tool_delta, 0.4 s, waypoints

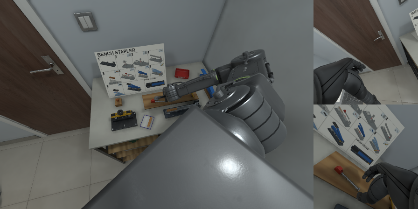R 56 635 440, 0 100 -1, -7 1 100, 34, tips 12 16 104, 20 63 105, 5 63 105, -8 33 56, -18 33 50. L -527 273 0, 0 100 0, 68 0 -73, 81, tips 13 10 103, 18 -89 104, 3 -90 105, -11 -90 102, -24 -88 86. Base. Camera 720, 0 85 52, 100 0 0

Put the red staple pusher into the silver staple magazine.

R579523525500500507501t500500500i500500500m500500500r500500500l500500500 L500500500500500500500 B500500500
